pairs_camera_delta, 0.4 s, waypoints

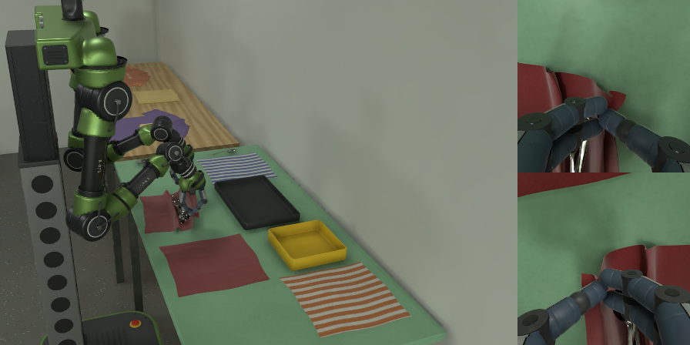R -230 134 1929, -3 90 42, -97 7 -22, 0, tips 0 -6 143, 12 5 145, -12 6 145. L -293 36 2132, -3 91 42, 96 -9 27, 0, tips 0 5 142, 12 -6 144, -12 -7 145. Base. Camera 1014, 3 -90 -43

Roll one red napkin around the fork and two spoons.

R: position x=+10 y=-13 z=-4 rotation rx=+0.0 ry=-0.3 rz=-0.1 thumb thumb_x=+0 thumb_y=+10 thumb_z=-4 index index_x=+0 index_y=-7 index_z=-3 middle middle_x=+0 middle_y=-8 middle_z=-4 | L: position x=+10 y=-11 z=-3 rotation rx=+0.4 ry=-0.1 rz=-0.3 thumb thumb_x=+0 thumb_y=-8 thumb_z=-4 index index_x=+0 index_y=+6 index_z=-3 middle middle_x=+0 middle_y=+7 middle_z=-4 | base forward=+0 left=+0 turn_left=+0.0
